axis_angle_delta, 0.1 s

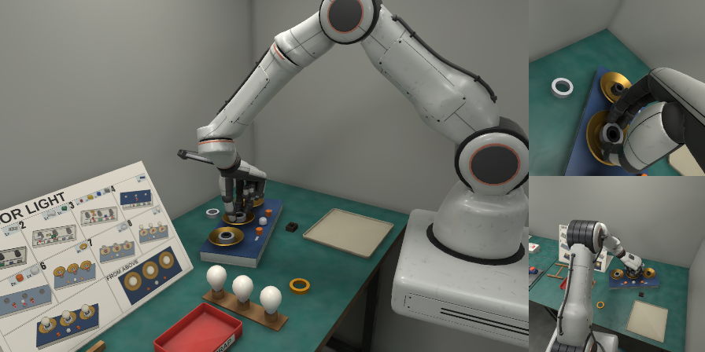R 656 -133 63, 1 0 -100, -1 -100 0, 32, tips 21 36 177, 33 88 178, 8 90 178, -14 58 81, -31 59 74. Base. Camera 151 775 594, 39 -84 -37, -91 -41 -1

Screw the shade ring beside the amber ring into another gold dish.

position: 0.0 0.1 -0.1; rotation: 0.00 0.03 -1.00 25.0; gripper: 1.7; thumb: 0.2 2.0 -0.5; index: -0.2 -1.0 -0.3; middle: 0.0 -1.0 -0.4; ring: -0.1 0.2 -0.2; little: 0.0 0.1 -0.2
base: 0.0 0.0 0.0
